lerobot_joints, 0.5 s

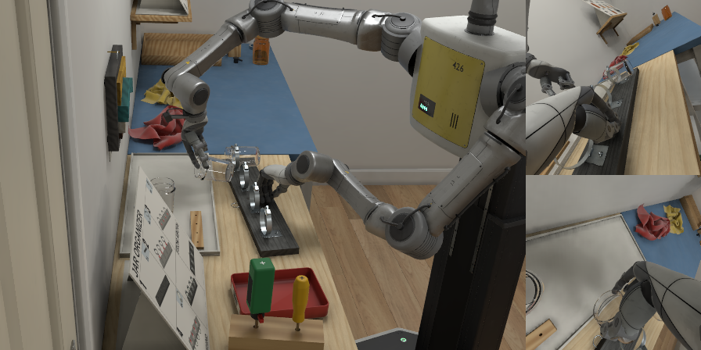R joints 73 68 -98 73 -86 75 -74, 584 -431 108, -20 42 -89, -6 -91 -41, 39, tips 12 12 134, 17 86 135, 7 49 68, -11 47 60. L joints 36 -1 -77 90 13 -46 27, 416 -306 33, 9 -25 -96, -31 91 -27, 0, tips 19 -55 131, 24 -62 136, 6 -48 131, -11 -55 131. Torso joints 816. Camera 1207 1177 968, -41 -79 -46, -90 43 6
{"right_j1.pos": 73.0, "right_j2.pos": 68.1, "right_j3.pos": -98.0, "right_j4.pos": 72.5, "right_j5.pos": -85.7, "right_j6.pos": 75.4, "right_j7.pos": -74.0, "right_grip.pos": 38, "right_thumb_x.pos": 12.3, "right_thumb_y.pos": 12.0, "right_thumb_z.pos": 133.8, "right_index_x.pos": 17.2, "right_index_y.pos": 86.0, "right_index_z.pos": 135.4, "right_middle_x.pos": 6.6, "right_middle_y.pos": 48.5, "right_middle_z.pos": 67.9, "right_ring_x.pos": -10.8, "right_ring_y.pos": 46.7, "right_ring_z.pos": 60.5, "left_j1.pos": 36.1, "left_j2.pos": -0.9, "left_j3.pos": -77.0, "left_j4.pos": 90.2, "left_j5.pos": 13.0, "left_j6.pos": -46.1, "left_j7.pos": 26.5, "left_grip.pos": 0, "left_thumb_x.pos": 19.5, "left_thumb_y.pos": -54.8, "left_thumb_z.pos": 131.4, "left_index_x.pos": 24.1, "left_index_y.pos": -62.3, "left_index_z.pos": 136.4, "left_middle_x.pos": 5.6, "left_middle_y.pos": -47.6, "left_middle_z.pos": 131.4, "left_ring_x.pos": -11.4, "left_ring_y.pos": -55.1, "left_ring_z.pos": 131.2, "t1.pos": 816.3}

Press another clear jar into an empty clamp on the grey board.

{"right_j1.pos": 71.3, "right_j2.pos": 67.5, "right_j3.pos": -98.5, "right_j4.pos": 73.4, "right_j5.pos": -86.5, "right_j6.pos": 74.0, "right_j7.pos": -72.4, "right_grip.pos": 23, "right_thumb_x.pos": 11.2, "right_thumb_y.pos": 43.8, "right_thumb_z.pos": 127.8, "right_index_x.pos": 19.1, "right_index_y.pos": 56.0, "right_index_z.pos": 128.1, "right_middle_x.pos": 6.6, "right_middle_y.pos": 48.0, "right_middle_z.pos": 68.2, "right_ring_x.pos": -10.8, "right_ring_y.pos": 46.0, "right_ring_z.pos": 60.8, "left_j1.pos": 36.1, "left_j2.pos": -1.1, "left_j3.pos": -77.1, "left_j4.pos": 89.5, "left_j5.pos": 13.0, "left_j6.pos": -46.0, "left_j7.pos": 26.5, "left_grip.pos": 0, "left_thumb_x.pos": 21.2, "left_thumb_y.pos": -75.4, "left_thumb_z.pos": 120.3, "left_index_x.pos": 21.4, "left_index_y.pos": -42.3, "left_index_z.pos": 128.0, "left_middle_x.pos": 5.6, "left_middle_y.pos": -46.7, "left_middle_z.pos": 131.1, "left_ring_x.pos": -11.4, "left_ring_y.pos": -55.1, "left_ring_z.pos": 131.2, "t1.pos": 816.1}
